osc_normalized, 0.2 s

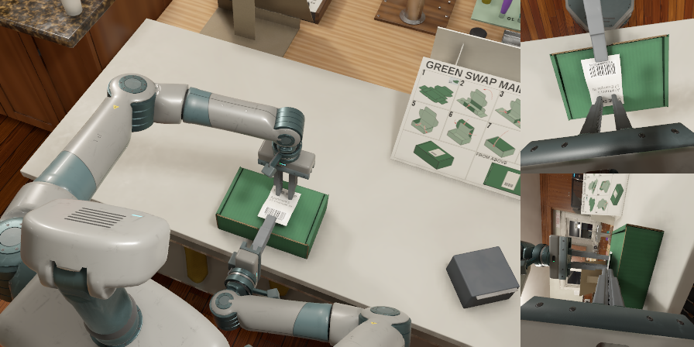R 542 56 92, 98 16 -10, -10 -2 -100, 0. L 639 69 88, 0 0 -100, -16 99 0, 22. Base. Camera -70 -306 1299, 49 31 -82, 52 -85 -1

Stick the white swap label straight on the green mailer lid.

[0.001, 0.002, 0.020, 0.000, 0.000, 0.000, 1.00, 0.001, -0.001, -0.002, 0.000, 0.000, 0.000, 0.66, 0.000, 0.000, 0.000]
